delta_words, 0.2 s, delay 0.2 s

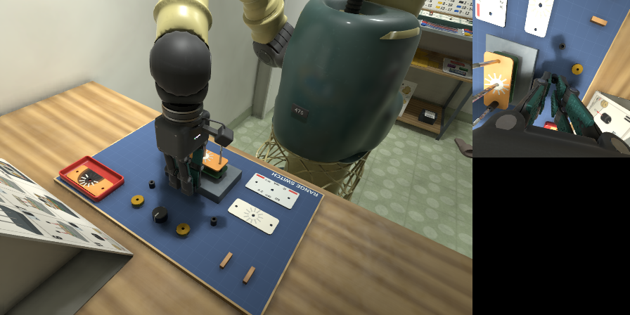R -61 399 385, 0 100 -1, -52 0 -85, 12. Camera 1291, 6 65 76, 100 -10 0

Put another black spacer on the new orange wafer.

R right 23 up 73 away 37 tipaway 0 close 12
